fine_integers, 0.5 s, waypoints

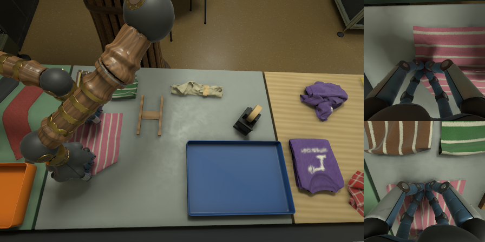R 561 -55 20, -5 1 -100, 71 70 -3, 10, tips 0 -14 179, 15 0 179, 0 15 179, -15 0 179. L 782 -57 19, 6 0 -100, -70 -71 -4, 12, tips 0 16 179, 15 0 179, 0 -16 179, -15 0 179. Base. Camera 890 266 800, -37 7 -93, 1 100 7
56125,-5475,1952,-11876,-28509,142,987,0,-1428,17907,1516,34,17934,26,1519,17927,-1541,15,17898,78203,-5650,1898,-28821,11904,-887,1242,0,1628,17865,1505,36,17933,9,-1574,17908,-1529,-37,17854,0,0,0

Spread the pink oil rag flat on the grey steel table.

56489,-5587,1868,-11872,-28494,153,0,0,-763,17958,1111,-7,17867,2,358,18165,-562,11,17928,77883,-5612,1877,-28875,11927,-795,0,0,804,17860,1001,-21,17911,18,-683,17879,-1239,-4,17846,3,1,0
